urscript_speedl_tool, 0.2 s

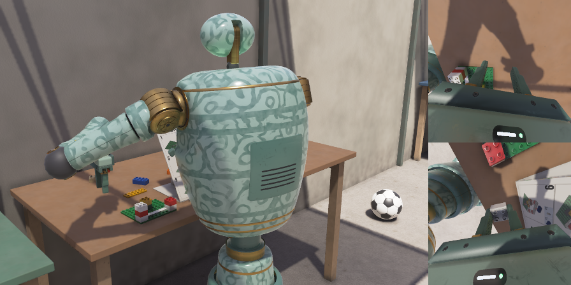R -78 605 1542, 0 100 -2, -57 1 82, 31. L -401 581 1455, -1 100 -1, -55 0 84, 51. Base. Camera 692, 0 28 96, 100 1 0

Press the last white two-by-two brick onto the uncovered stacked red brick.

speedl(in_tool([0.000, 0.000, 0.000, 0.00, 0.00, 0.00]), a=5) # right
rq_move(205) # right
speedl(in_tool([0.000, 0.000, 0.000, 0.00, 0.00, 0.00]), a=5) # left
rq_move(138) # left
set_base([0.000, -0.002, 0.00])
